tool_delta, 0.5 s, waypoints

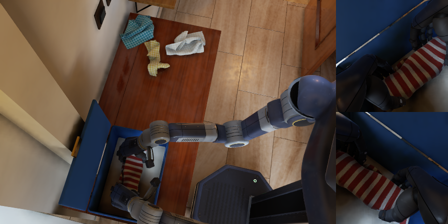R -117 1174 264, 3 98 -19, -100 4 5, 63, tips 16 2 124, 21 82 125, 4 80 125, -13 77 122, -28 76 109. L -137 1171 146, -2 98 22, 91 10 -40, 49, tips 19 -4 124, 21 -70 126, 4 -66 126, -13 -63 122, -28 -61 109. Base. Camera 1233, 2 93 37, 100 -2 0

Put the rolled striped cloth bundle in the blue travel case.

R499502503501500500485t500526498i500489499m500491498r500496499l500500500 L499499504500500500485t498471497i499516496m501509497r501505498l500500500 B500500500
